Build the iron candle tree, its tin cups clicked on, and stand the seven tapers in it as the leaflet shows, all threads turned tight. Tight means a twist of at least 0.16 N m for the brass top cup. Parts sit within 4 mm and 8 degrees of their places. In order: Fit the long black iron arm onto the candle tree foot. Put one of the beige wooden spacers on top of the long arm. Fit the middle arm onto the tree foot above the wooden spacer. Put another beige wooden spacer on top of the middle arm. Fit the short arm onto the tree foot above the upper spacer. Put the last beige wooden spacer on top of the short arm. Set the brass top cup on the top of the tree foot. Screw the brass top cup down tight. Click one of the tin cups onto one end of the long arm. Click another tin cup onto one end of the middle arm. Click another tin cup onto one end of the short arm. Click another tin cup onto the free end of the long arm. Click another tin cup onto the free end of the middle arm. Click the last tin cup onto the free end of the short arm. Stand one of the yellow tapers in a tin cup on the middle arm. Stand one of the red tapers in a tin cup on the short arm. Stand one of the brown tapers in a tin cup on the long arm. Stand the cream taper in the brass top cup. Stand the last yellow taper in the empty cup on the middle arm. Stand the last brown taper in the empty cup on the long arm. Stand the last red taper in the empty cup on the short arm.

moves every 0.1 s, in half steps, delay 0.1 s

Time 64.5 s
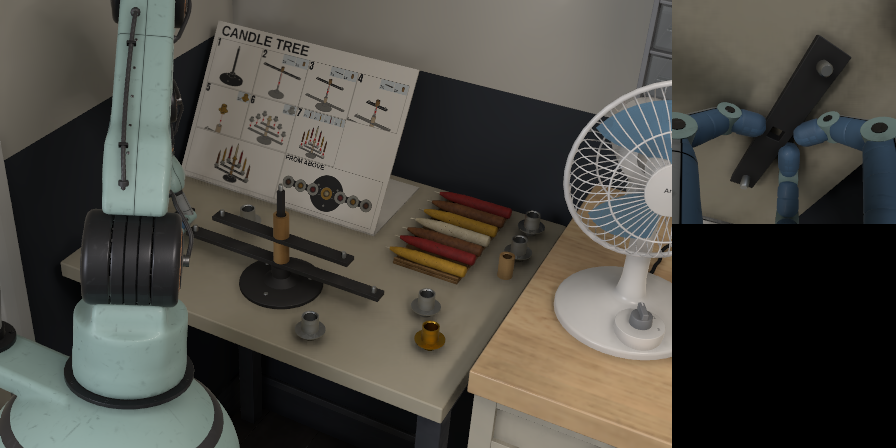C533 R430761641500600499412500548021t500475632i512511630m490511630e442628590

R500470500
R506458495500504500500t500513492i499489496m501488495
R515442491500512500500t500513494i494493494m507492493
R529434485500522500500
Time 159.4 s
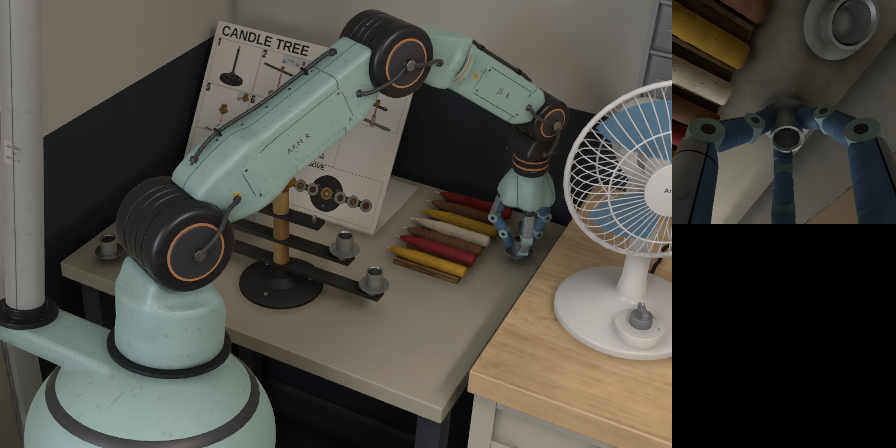C533 R585753623500600500588500452020t500484645i517510646m484508646e522647582

R475434492500492500500
R450430485498482502500
R430436478496476502500t500517491i476486485m525489485
R417448474496472502500t500519490i473484482m528487482
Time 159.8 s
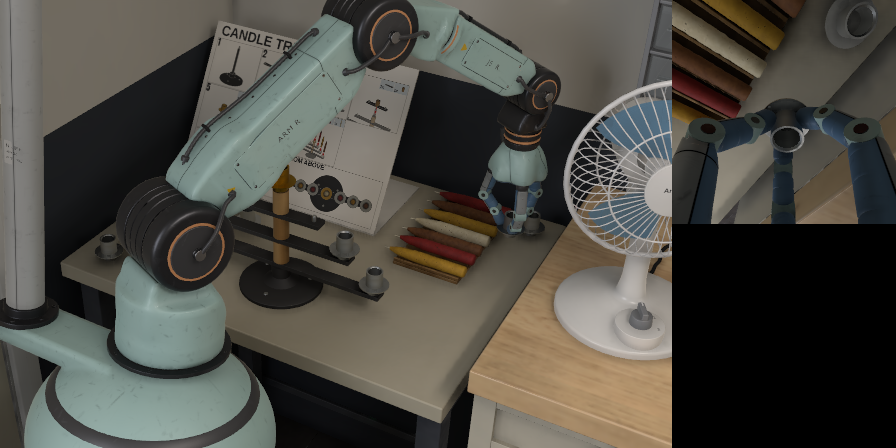C533 R578738621499600500592500460020t500484645i517510646m484508646e516636580

R413456472498470502500t500522488i470483479m531486479
R411458470498470502500t500523486i469482477m532485477
R409458470498470502500t500523487
R411458470498470502500t500522487
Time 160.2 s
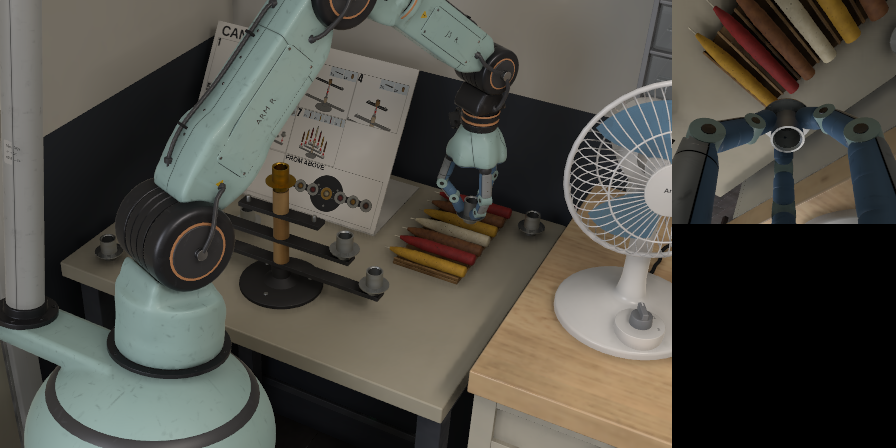C533 R559728614499600498598500481019t500484645i517510646m485509646e502619574

R411460472498470500500
R409460470498470500500
R409460470498470502500
R409460470500468502500
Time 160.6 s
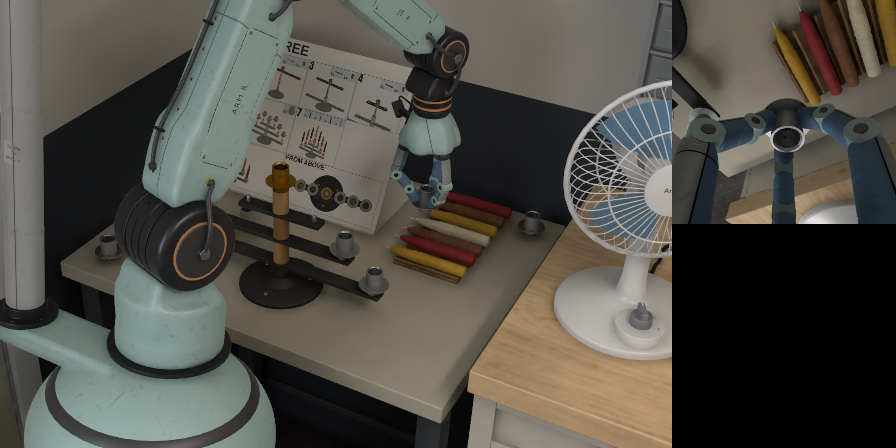C533 R540719608500600498600500504019t500484645i517510646m485509646e486607566

R411464470500468502500
R409464470500470502500
R409462470500470502500
R409460468500468502500
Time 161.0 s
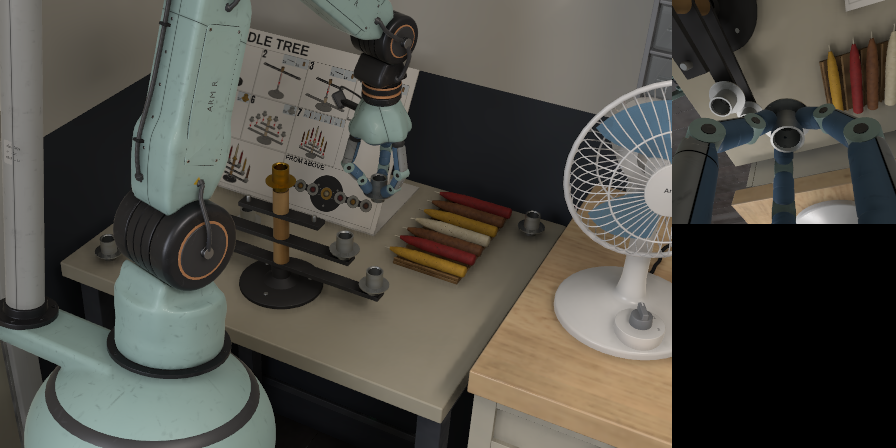C533 R520711602500600499596500527019t500484645i517510646m485509646e471598554

R413464470500470502500
R419468473500472502500
R436474478500478502500
R454480484502484502500i468483477m532486477
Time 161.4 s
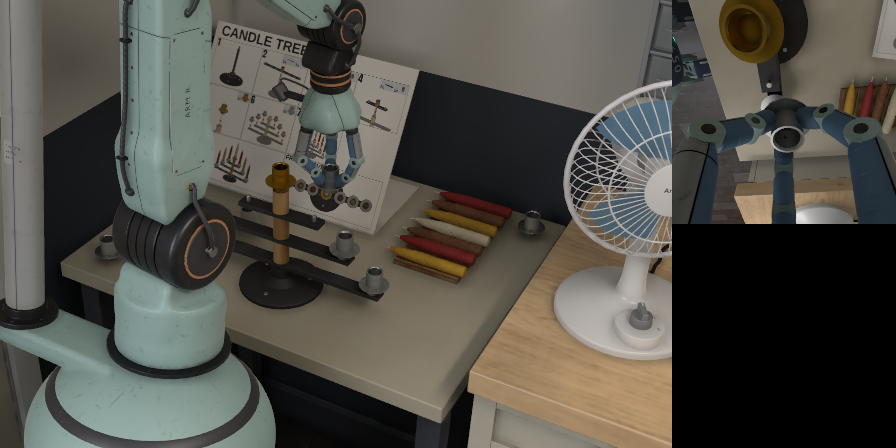C533 R502703595501600500588500547019t500484645i517510646m485509646e457594539

R477490494t500520489i470485480m530488480
R494496499t500515493i476488486m524491486
R500500502
hold
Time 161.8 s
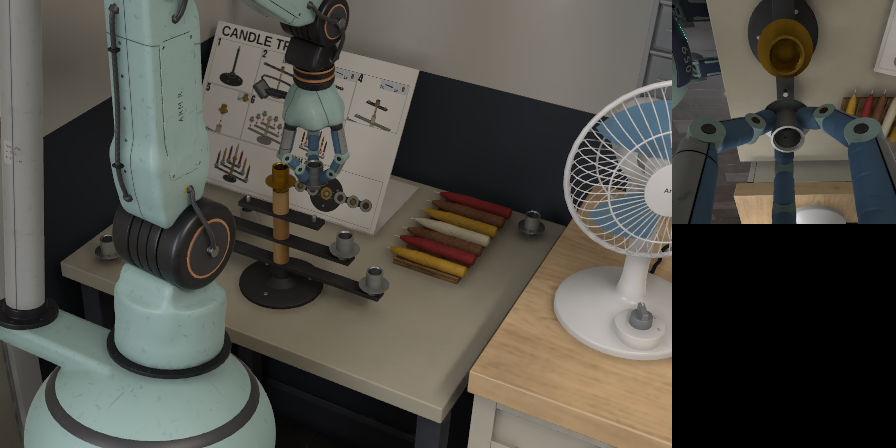C533 R497701594500600500586500551020t500484645i518510646m485509646e453594533

R500504500
R500526500
R502548500500500498500
R502554500
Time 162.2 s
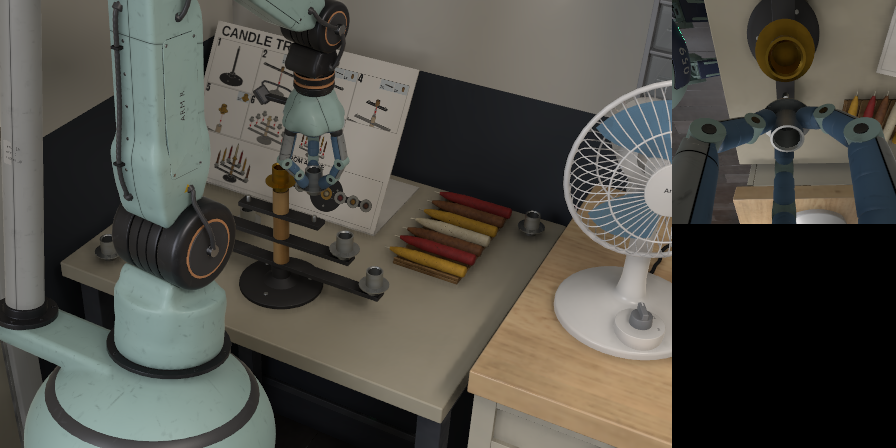C533 R497705594500600500586500551020t500484646i518510646m485509646e454594535

R500548500500500498500t500518490i473486482m527489483
R500540500t500520488i470485479m530488480
R500532500502500500500t500522486i467483476m532486477
R502522498504500504500t500517491i473487483m527490484
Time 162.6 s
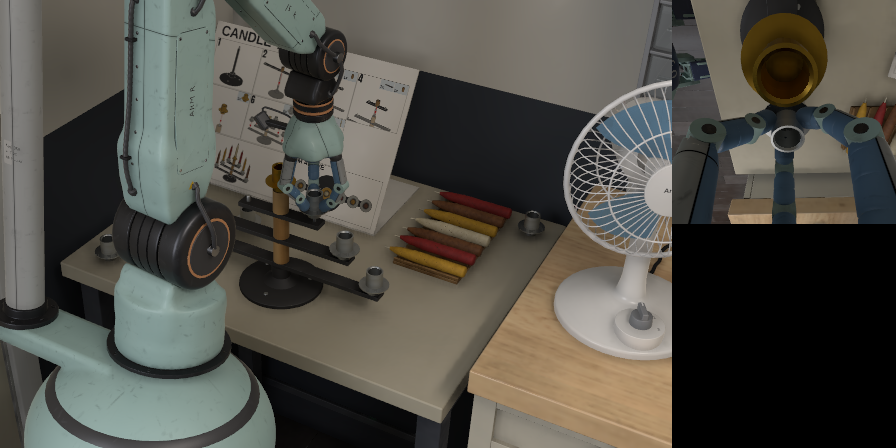C533 R498715594501600500586499551019t500485645i518510646m485509646e458595540

R504512498505500510500t500514493i475488485m524491486
R504512500
R502518500502500504500t500515492i473487483m526490484
R500524500t501518491i471485481m529488482
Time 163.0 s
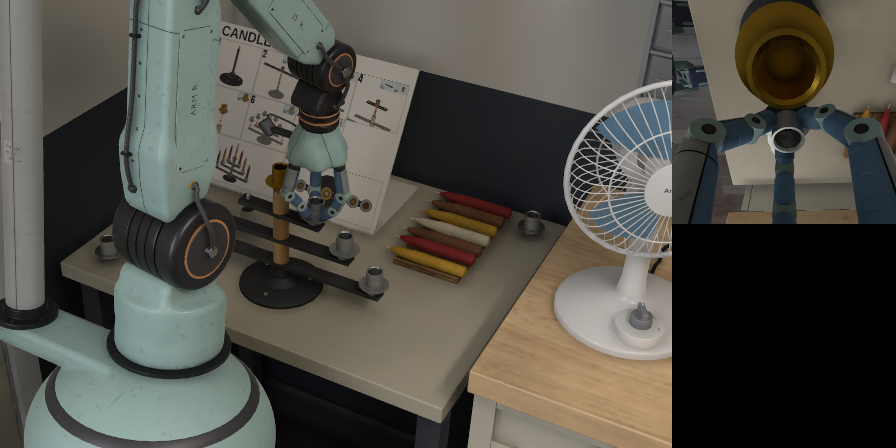C533 R498718594496600503586501551020t500485645i518510646m485510646e460595543

R498530502t500521488i471483480m529482479
R498530502t500522487i470482479m530482478
R498528502
R500516502
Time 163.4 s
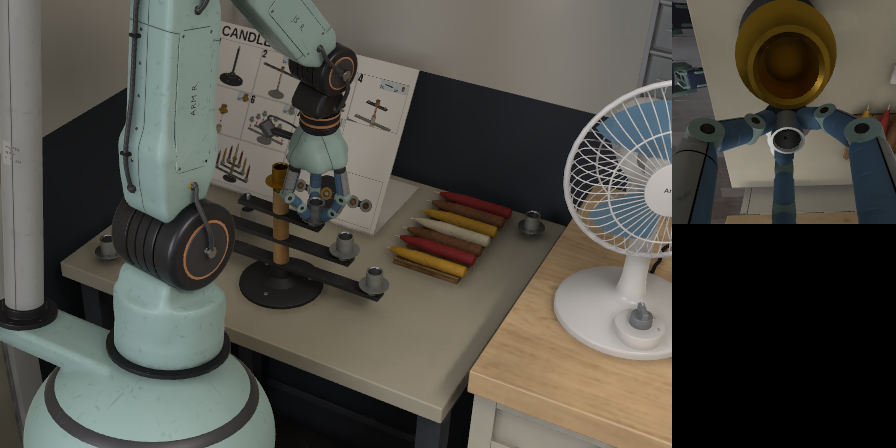C533 R498718594496600504586501551019t500484645i518510645m485509645e460595544

R500502500498500498500
R496494502495500494500
R494492503495500488500
R494490503495500486500
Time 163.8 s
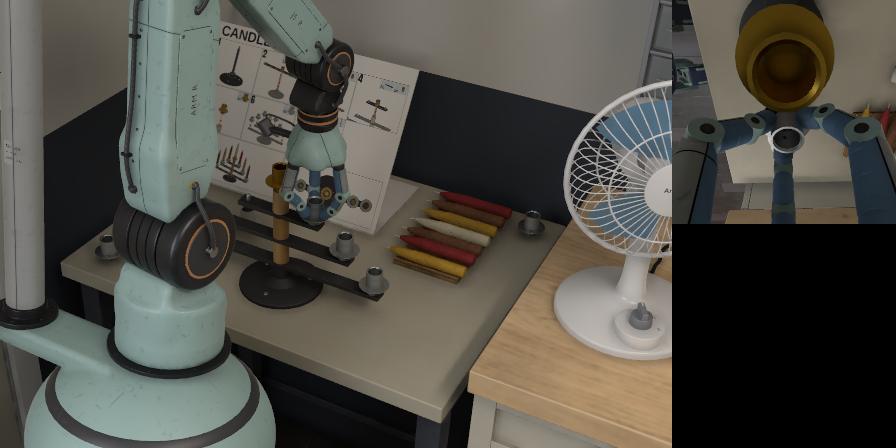C533 R498718594498600502586501551019t500484645i518509645m485508645e460595543

R496492502495500488500t500521489i472485482m528485481
R498496502t500516492i478488487m522488486
hold
R500498502
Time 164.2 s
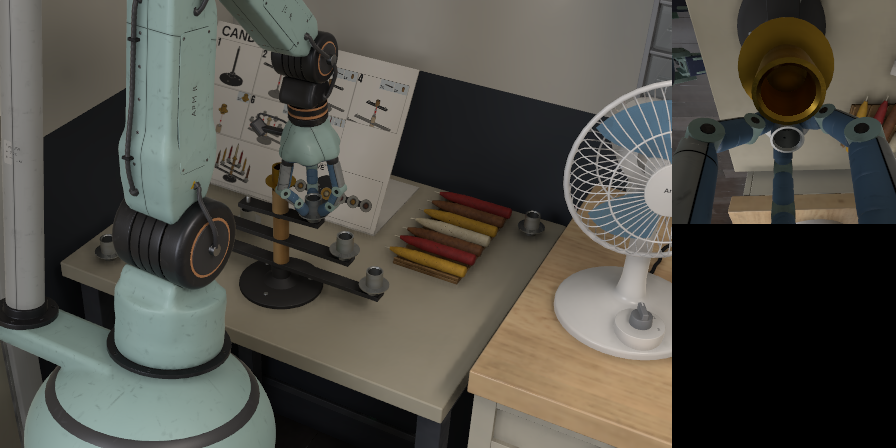C533 R497716594505600499586496552020t500484645i518510645m484508646e459595541

hold
Rt500519490i475486485m526487484
R500500498502504502500t500521488i472484482m528485481
R500502496502508504500t500517491i477487487m523488486
Rt500506497i492495496m508495496
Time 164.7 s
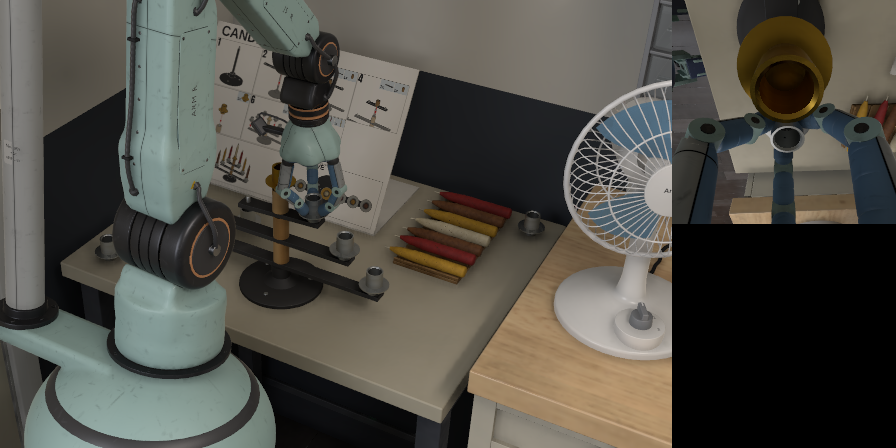C533 R497716594504600500587497550019t500484645i518509646m485508646e459595541

Rt500499500i500501500m499500500
Rt500496500i502502500m497501500
Rt500495500i504502500m496502500
Rt500489501i508505500m491505500
